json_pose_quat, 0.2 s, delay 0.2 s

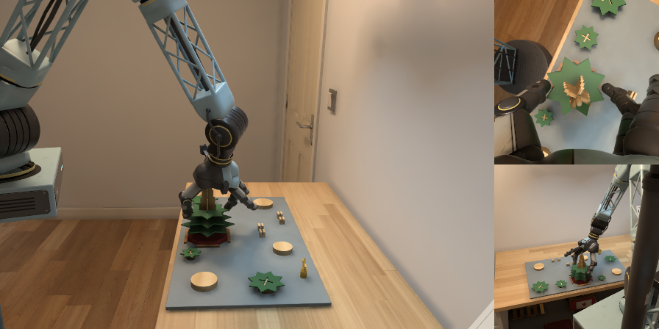R 545 -71 101, -4 44 -90, 100 8 0, 96, tips 0 -61 176, 30 124 157, 0 59 178, -30 124 158. Camera 265 -1040 529, 36 89 -29, 93 -37 3
{"arm": {"position": [0.545, -0.071, 0.101], "rotation": [0.165, -0.659, -0.717, -0.153], "gripper": 0.096, "thumb": [0.000, -0.061, 0.176], "index": [0.030, 0.124, 0.157], "middle": [0.000, 0.059, 0.178], "ring": [-0.030, 0.124, 0.158]}}

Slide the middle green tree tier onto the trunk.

{"arm": {"position": [0.548, -0.061, 0.125], "gripper": 0.097, "thumb": [0.000, -0.062, 0.176], "ring": [-0.030, 0.125, 0.156]}}
